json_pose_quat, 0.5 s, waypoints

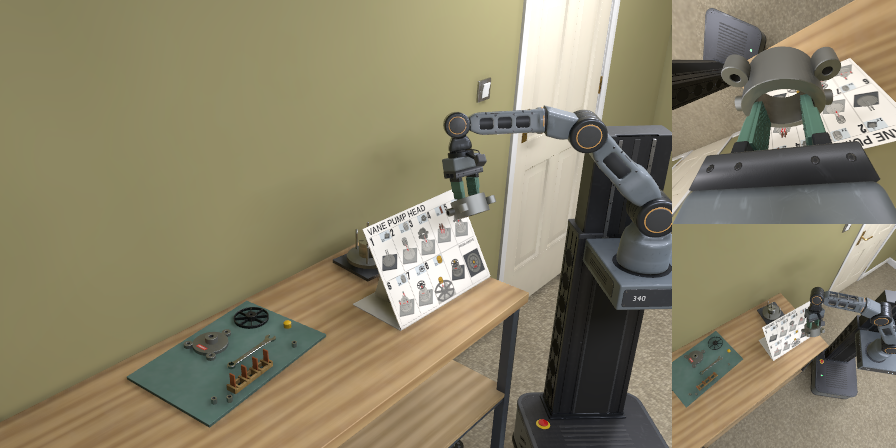R 63 -521 354, 27 16 -95, 51 -86 1, 39. Base. Camera 1780 -871 1097, -90 0 -43, 0 100 -2
{"arm": {"position": [0.063, -0.521, 0.354], "rotation": [0.039, -0.952, -0.261, -0.155], "gripper": 0.039}, "base": [0.000, 0.000, 0.000]}

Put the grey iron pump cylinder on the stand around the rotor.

{"arm": {"position": [0.062, -0.520, 0.359], "rotation": [0.040, -0.951, -0.261, -0.159], "gripper": 0.060}, "base": [-0.013, 0.000, 0.044]}
